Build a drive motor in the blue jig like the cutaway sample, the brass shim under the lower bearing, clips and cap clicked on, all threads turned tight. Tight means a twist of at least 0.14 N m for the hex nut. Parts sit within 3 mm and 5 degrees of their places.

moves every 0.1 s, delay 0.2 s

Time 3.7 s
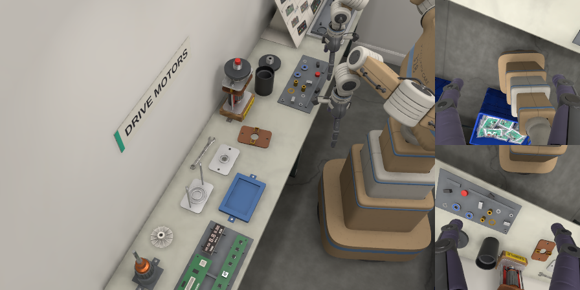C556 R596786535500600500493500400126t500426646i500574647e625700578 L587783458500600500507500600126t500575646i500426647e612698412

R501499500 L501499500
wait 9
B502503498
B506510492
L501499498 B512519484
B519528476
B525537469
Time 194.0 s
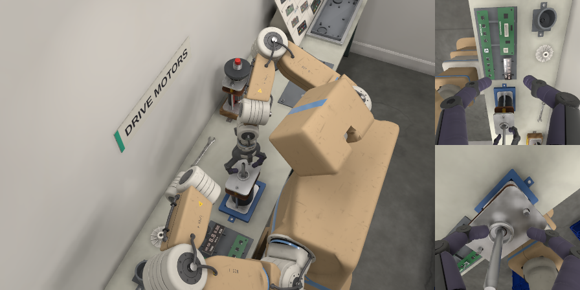C556 R515802435498600497595503530048t500468630i500532631e535708481 L473768360500600500410500544046t500531646i500469646e475686306

R528505560501499499500
R528508560
R528510560
R528512561
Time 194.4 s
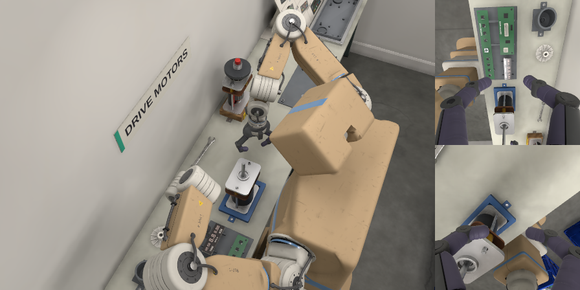C556 R525804457498600497595503531047t500468630i500532631e555710501 L473768361500600500410500544046t500531646i500469646e475686306

R529513560e557519524
R529514560
R528513558
R529514559502500499500
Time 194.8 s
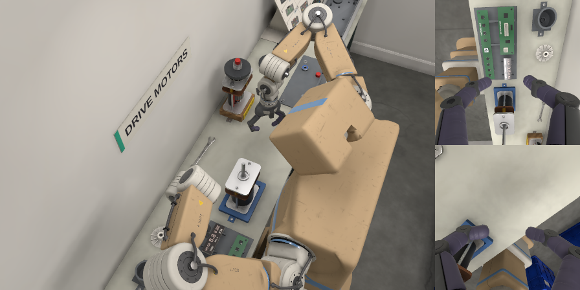C556 R538810485499600497595502531047t500468630i500532631e581719512 L474768361500600500410500544046t500531646i500469646e475686306

R528513559
R528513559
R529512559502499500500
R529512559
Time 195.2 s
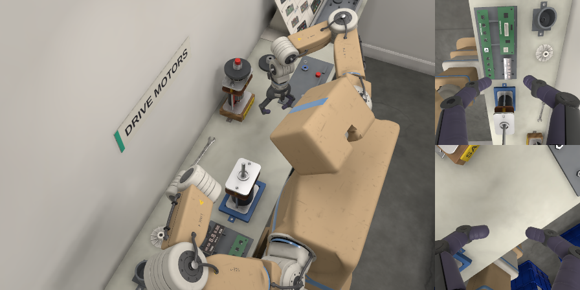C556 R549816507499600497595501531047t500468630i500532631e600729514 L474768361500600500410500544046t500531646i500469646e475686306

R528511559
R528510561
R528510560
R526509556503500500500
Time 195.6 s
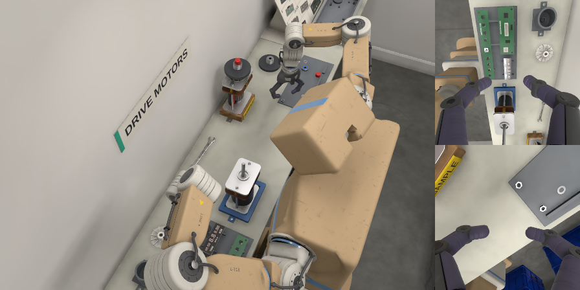C556 R563822534499600497595501532047t500468630i500532631e607733513 L474768361500600500410500544046t500531646i500469646e475686306

R522507549
R515505537
R509502526
R504500513
